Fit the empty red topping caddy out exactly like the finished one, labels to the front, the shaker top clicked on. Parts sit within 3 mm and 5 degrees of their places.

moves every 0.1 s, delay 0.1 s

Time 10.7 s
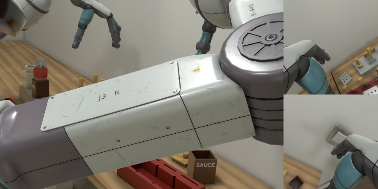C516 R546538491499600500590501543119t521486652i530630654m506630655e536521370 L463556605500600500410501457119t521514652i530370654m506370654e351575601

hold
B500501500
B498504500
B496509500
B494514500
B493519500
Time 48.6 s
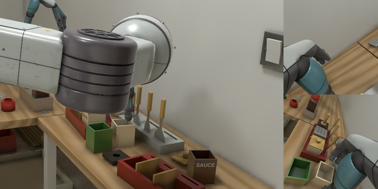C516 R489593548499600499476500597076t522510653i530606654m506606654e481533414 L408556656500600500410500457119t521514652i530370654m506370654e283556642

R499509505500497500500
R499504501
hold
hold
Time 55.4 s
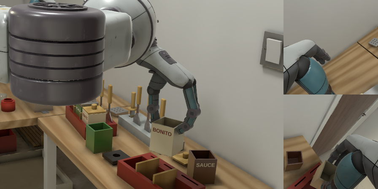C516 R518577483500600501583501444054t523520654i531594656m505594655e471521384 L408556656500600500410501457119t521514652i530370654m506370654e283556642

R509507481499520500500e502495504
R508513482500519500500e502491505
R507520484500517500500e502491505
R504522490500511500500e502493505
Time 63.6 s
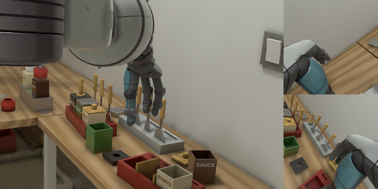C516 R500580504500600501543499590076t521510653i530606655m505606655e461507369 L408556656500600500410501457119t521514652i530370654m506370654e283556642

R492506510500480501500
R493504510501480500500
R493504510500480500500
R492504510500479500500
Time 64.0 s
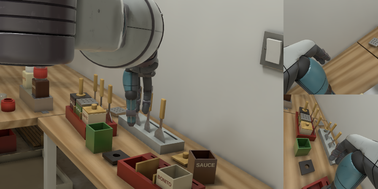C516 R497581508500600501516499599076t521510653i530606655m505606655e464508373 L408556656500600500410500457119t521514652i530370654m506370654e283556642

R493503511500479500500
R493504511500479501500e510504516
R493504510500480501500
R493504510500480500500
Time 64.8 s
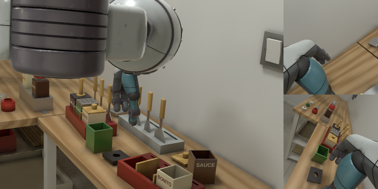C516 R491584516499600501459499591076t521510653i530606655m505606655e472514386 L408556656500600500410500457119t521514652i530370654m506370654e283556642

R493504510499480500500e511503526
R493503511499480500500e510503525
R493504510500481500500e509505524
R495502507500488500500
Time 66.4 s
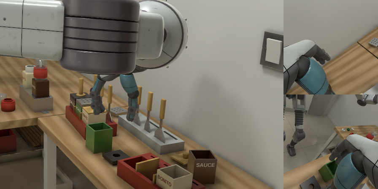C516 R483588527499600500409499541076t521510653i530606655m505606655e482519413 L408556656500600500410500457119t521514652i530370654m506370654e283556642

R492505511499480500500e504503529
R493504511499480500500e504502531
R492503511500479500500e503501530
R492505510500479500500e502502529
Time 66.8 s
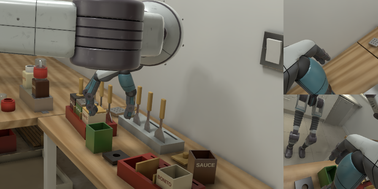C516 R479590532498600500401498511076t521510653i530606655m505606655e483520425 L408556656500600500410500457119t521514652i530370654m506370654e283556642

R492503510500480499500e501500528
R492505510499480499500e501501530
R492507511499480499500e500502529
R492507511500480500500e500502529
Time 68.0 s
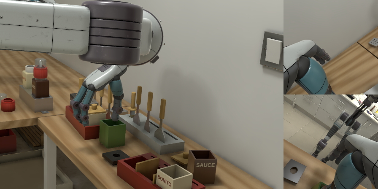C516 R472598541499600499414498448076t521510653i530606655m505606655e483524452 L408556656500600500410500457119t521514652i530370654m506370654e283556642

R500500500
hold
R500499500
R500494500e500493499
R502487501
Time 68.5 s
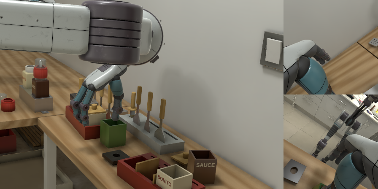C516 R472598541499600499414498448076t521510653i530606655m505606655e483524451 L408556656500600500410501457119t521514652i530370654m506370654e283556642

R508483509501500499500
R515485518
R522496525e496498528
R524509526e494503530
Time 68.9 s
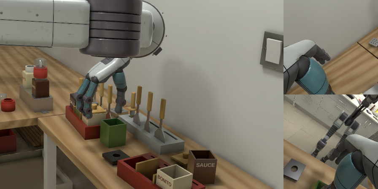C516 R474593543500600500414500448076t521510653i530606655m505606655e483521454 L408556656500600500410501457119t521514652i530370654m506370654e283556642

R517517519500500499500
R508516510
R502511502
hold
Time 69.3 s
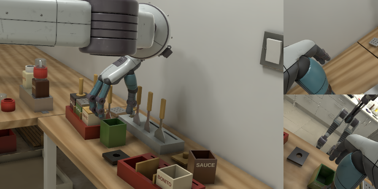C516 R482597552499600499414499449076t521510653i530606655m505606655e481523464 L408556657500600500410500457119t521514652i530370654m506370654e283556642

hold
hold
hold
hold
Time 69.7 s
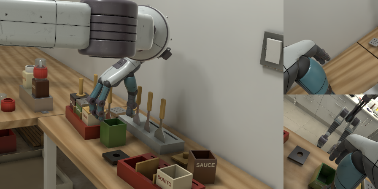C516 R482598552500600500414500448076t521510653i530606655m505606655e481524464 L408556656500600500410501457119t521514652i530370654m506370654e283556642

R500504500t500502500i500499500m500498500
R500509500t500504500i500496500m500496500
R500515500500499500500i500498500m500499500
R501517500t500501500i500500499m500499500
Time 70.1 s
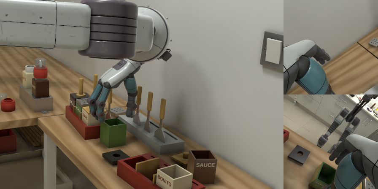C516 R482599552500600500414500448073t521511653i530605655m505605655e481525464 L408556656500600500410501457119t521514652i530370654m506370654e283556642

R501516501t500501500i500499500m500499500
R500512501t500505500i500497500m500497500e500503504
Rt500501500i500498500m500498500
hold
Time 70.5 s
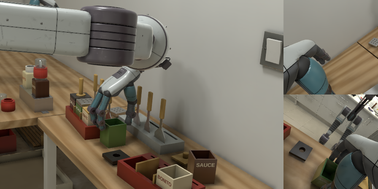C516 R482606552500600500415500448069t522514653i530603655m505603655e481528465 L408556656500600500410500457119t521514652i530370654m506370654e283556642

R500499500500500500500t500498500
hold
hold
hold
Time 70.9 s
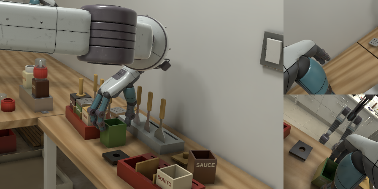C516 R482606552500600500415500448068t521514653i530602654m505602655e481528465 L408556656501600500410501457119t521514652i530370654m506370654e283556642

Rt501509500i500493500m500493500
Rt501510500i500494500m500494500
Rt501509500i500494500m500494500
Ri500495500m500494500
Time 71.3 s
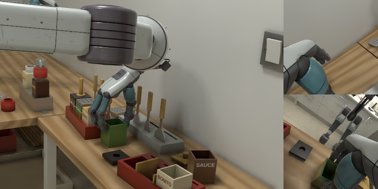C516 R482606552500600500415500448056t522521653i530597654m505597655e481528465 L408556656500600500410501457119t521514652i530370654m506370654e283556642

Rt501507500i501495501
hold
Ri500497500
hold
hold
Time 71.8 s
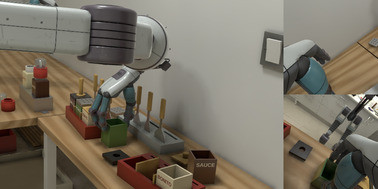C516 R482606552500600500415500448054t523521654i531595656m505595655e481527465 L408556656500600500410501457119t521514652i530370654m506370654e283556642

R501493499500501500500
R502486497500504500500
R504482493500509500500
R505483488500515500500
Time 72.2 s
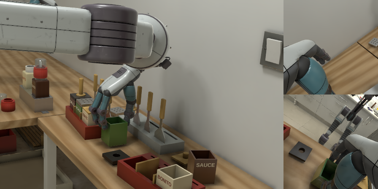C516 R482604552500600500414500449054t523521654i530596655m505595656e481527464 L408556656500600500410500457119t521514652i530370654m506370654e283556642

R506486485500519501500e505494471
R507489484501520501500e505495468
R507492485501521501500e504496467
R506493485500521500500
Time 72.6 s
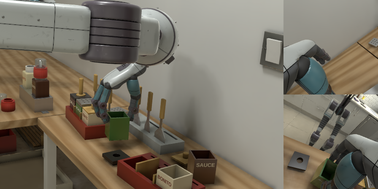C516 R485598547500600500404500471054t523521654i530596655m505595656e483524454 L408556656501600500410501457119t521514652i530370654m506370654e283556642

R507492485500521500500
R507493484500520500500
R507494484501520501500e501498465
R507495484501521501500e500497465
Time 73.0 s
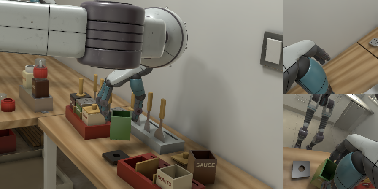C516 R488595541500600499400500500054t523521654i530596655m505595656e484524441 L408556656501600500410501457119t521514652i530370654m506370654e283556642

R507494484501521501500e499496465
R507494484500521500500
R506494484500520500500
R507494485501520500500
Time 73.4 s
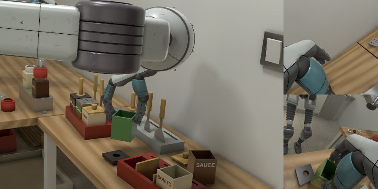C516 R490593534500600500404500529054t523521654i530596655m505595656e484522427 L408556656501600500410501457119t521514652i530370654m506370654e283556642

R507494485501521500500e495496466
R507495484501521500500e494494466
R507494484501521500500e493494466
R507494484501520501500e492495467
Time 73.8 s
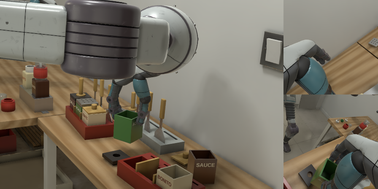C516 R493591528500600500417500555054t523521654i530596655m505595656e482520413 L408556656501600500410501457119t521514652i530370654m506370654e283556642

R507494485500520501500
R506494485500520500500
R506495485500521500500
R507494484501521500500
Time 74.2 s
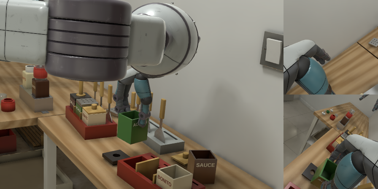C516 R496589522500600500435500576054t523521654i530596655m505595656e478518401 L408556656501600500410501457119t521514652i530370654m506370654e283556642

R507494484501521500500e488491470
R506494484501520500500
R506494485500520500500
R506495485500520500500
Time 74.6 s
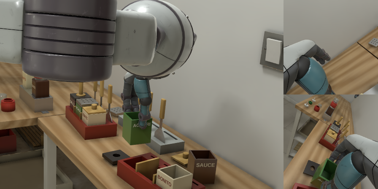C516 R499587516500600500460500592054t523521654i530596655m505595656e474515389 L408556656501600500410501457119t521514652i530370654m506370654e283556642

R507494485500521500500
R507494484500521500500e487489477
R507494484500520500500
R506494485501520500500
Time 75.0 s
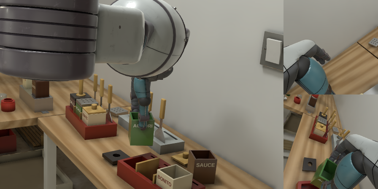C516 R501585510499600500489500599054t523521654i530596655m505595656e469512379 L408556656501600500410501457119t521514652i530370654m506370654e283556642

R506495485500520500500
R506494485500521500500
R507494485500521500500e489492485
R506495485500521500500e489492485
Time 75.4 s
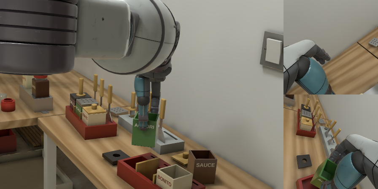C516 R504583504499600500517500599054t523521654i530596655m505595656e464510372 L408556656501600500410501457119t521514652i530370654m506370654e283556642

R506495485500520499500
R506497485500520500500
R507497485500521500500
R507498485500521500500
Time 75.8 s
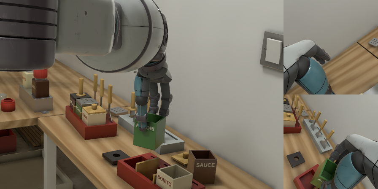C516 R506581498500600500541500591054t523521654i530596655m505595656e459508366 L408556656500600500410500457119t521514652i530370654m506370654e283556642

R506500485500521500500
R506503485500520500500
R506508485500520500500e497501497
R506514487499518500500
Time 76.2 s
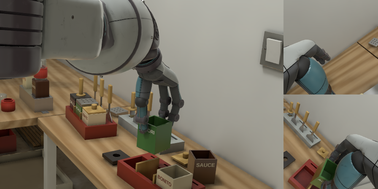C516 R509581492499600501566500575054t523521654i530596655m505595656e457509362 L408556656501600500410501457119t521514652i530370654m506370654e283556642

R504518492499512500500
R502519496
R501513499
hold
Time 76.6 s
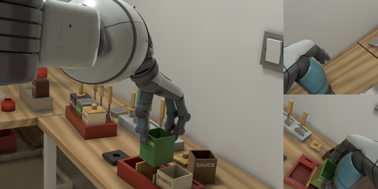C516 R511588488499600500580500560054t523521654i530596655m505595656e457511362 L408556656500600500410501457119t521514652i530370654m506370654e283556642

hold
R499499500
R499500500500501500500
R500500500
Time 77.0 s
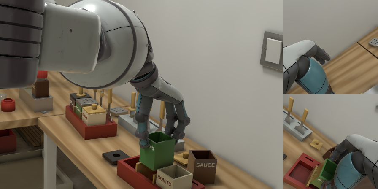C516 R511589487499600500580500560054t523521654i530596655m505595656e457511362 L408556656500600500410501457119t521514652i530370654m506370654e283556642

hold
hold
R501500500499498500500
R502500500499497500500
R502501500499498500500
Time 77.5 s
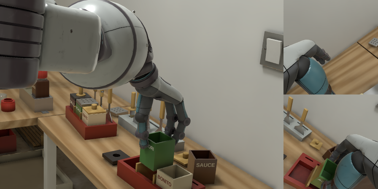C516 R511589487499600500580501560054t523521654i530596655m505595656e457511362 L408556656500600500410500457119t521514652i530370654m506370654e283556642

R500503499
R499508500
R499512500
R500516500
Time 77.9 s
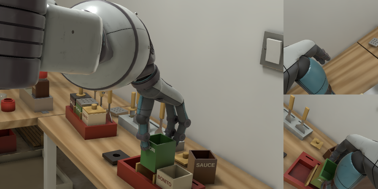C516 R512591487499600499579501561054t523521654i530596655m505595656e457512363 L408556656500600500410500457119t521514652i530370654m506370654e283556642

R500519500e503504504
R500520500e503504504
R500520500e503505503
R500517500e503505504
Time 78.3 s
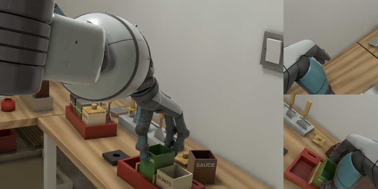C516 R512598487499600499579501561054t523521654i530596655m505595656e458513364 L408556656500600500410500457119t521514652i530370654m506370654e283556642

R500515500
R500507500
R500504499
hold
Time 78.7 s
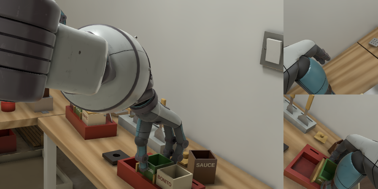C516 R512604487499600499579501561054t523521654i530596655m505595656e459515365 L408556656501600500410501457119t521514652i530370654m506370654e283556642

hold
R500500500t500504500i500498500m500498500
Rt501500500i500500501m500499500
R500499500t500499500i500501500m500501500
hold
Rt500499500i500501500m500502500
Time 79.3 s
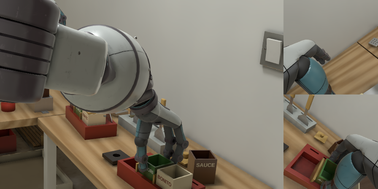C516 R512604487499600499579501561056t524520654i530597656m505595656e459515365 L408556656500600500410500457119t521514652i530370654m506370654e283556642

R500499500t500499500i500502500
R500493500t500495500i500505500m500505500
R500485500t499493499i500507499m500507499
R500476500t498493499m500507499
R500469500
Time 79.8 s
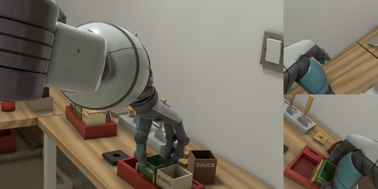C516 R512601487499600499579501561065t523515654i530602655m505601656e459515364 L408556656500600500410500457119t521514652i530370654m506370654e283556642

R500459501m501501500e496485497
R500452501t499500500e495483495
R500452501e496484497
R499464500e497491497
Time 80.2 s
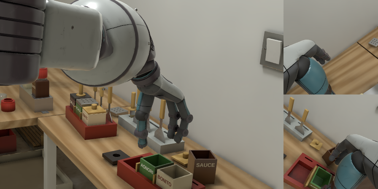C516 R512586487500600499579501561073t522511653i530605655m506605655e457509362 L408556656501600500410501457119t521514652i530370654m506370654e283556642

R500483501e499495499
R500505500500500500500i500499500e501500501
R501512500
R501506500
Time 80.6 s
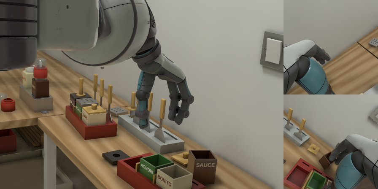C516 R511577488500600499579501561073t521512653i530605655m506604655e456507362 L408556656501600500410501457119t521514652i530370654m506370654e283556642

hold
hold
hold
hold
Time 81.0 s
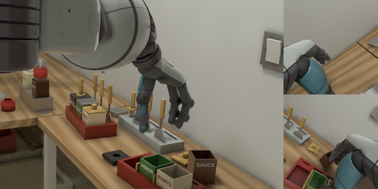C516 R512579488500600499579501561072t521512653i530604655m506604655e456507362 L408556656500600500410501457119t521514652i530370654m506370654e283556642

R500493500t500498500i500502500m500502500
R501487500500499500500
R506486503500494500500
R511493506500488500500
